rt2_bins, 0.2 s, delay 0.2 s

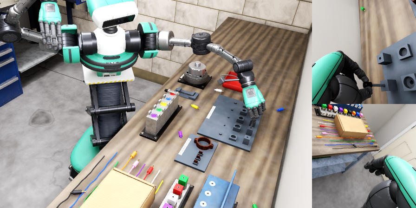R 430 -253 1239, 0 0 -100, 100 0 0, 96, tips 15 -12 123, 21 106 124, 4 106 125, -13 107 122, -28 104 102. L 724 502 977, 12 38 -91, -95 30 -1, 0, tips 15 -36 124, 16 -59 125, 6 -43 70, -9 -40 61, -21 -40 55. Base. Camera 1592 -226 1744, -78 26 -57, 27 96 7

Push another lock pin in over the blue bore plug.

0 128 128 128 128 128 128 0 128 128 128 128 128 128 128 128 128 128 128 128 128 128 128 117 107 130 150 132 112 254 128 128 128 128 129 128 128 128 127 127 127 127 128 127 127 128 128 128
